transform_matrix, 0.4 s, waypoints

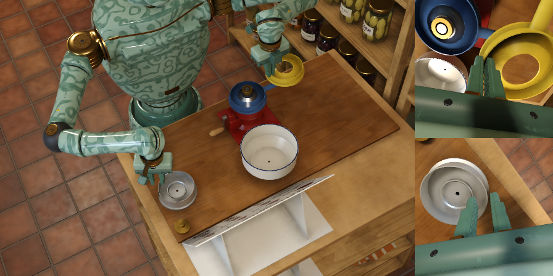R 542 -208 103, -1 -4 -100, -46 -89 4, 20. L 432 255 237, 0 1 -100, -3 100 1, 4. Base. Camera 1457 -351 1533, -56 20 -81, 44 89 -8
right matrix: 0.890 -0.456 -0.006 0.542 -0.455 -0.889 -0.040 -0.208 0.013 0.038 -0.999 0.103; gripper: 0.020
left matrix: -1.000 -0.028 -0.001 0.432 -0.028 1.000 0.010 0.255 0.001 0.010 -1.000 0.237; gripper: 0.004
base: 0.000 0.000 0.000

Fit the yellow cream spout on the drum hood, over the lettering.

right matrix: 0.890 -0.456 -0.005 0.542 -0.455 -0.889 -0.040 -0.208 0.014 0.037 -0.999 0.103
left matrix: -1.000 -0.028 -0.002 0.419 -0.028 1.000 0.004 0.144 0.002 0.004 -1.000 0.236; gripper: 0.000
